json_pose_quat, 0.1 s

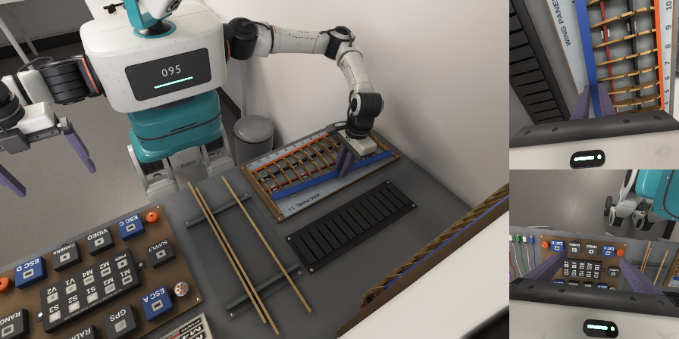R 270 -316 1052, 0 0 -100, 0 100 0, 128. L 422 407 834, 0 -1 -100, -100 6 0, 19. Base. Camera 799 -117 1535, -56 30 -77, 47 88 1
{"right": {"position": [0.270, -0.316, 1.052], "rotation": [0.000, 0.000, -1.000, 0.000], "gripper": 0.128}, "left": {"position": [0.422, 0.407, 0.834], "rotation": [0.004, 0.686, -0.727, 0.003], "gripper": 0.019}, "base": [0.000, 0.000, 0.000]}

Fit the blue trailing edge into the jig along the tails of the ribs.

{"left": {"position": [0.422, 0.407, 0.827], "gripper": 0.000}}
